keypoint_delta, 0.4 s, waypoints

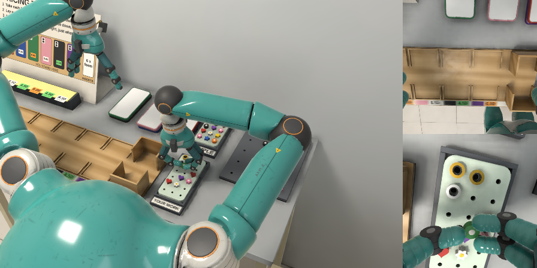R -51 876 791, 12 99 -2, 98 -12 -17, 6, tips 0 -13 129, 12 10 130, -12 11 130. L -291 682 944, 0 100 0, 90 0 -45, 126, tips 0 75 145, 12 -74 147, -12 -74 147. Base. Camera 928, 0 69 72, 100 0 0

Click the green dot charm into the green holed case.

R500507499503500500495502501t500501500i500499499m500498499 L500500500 B500500500
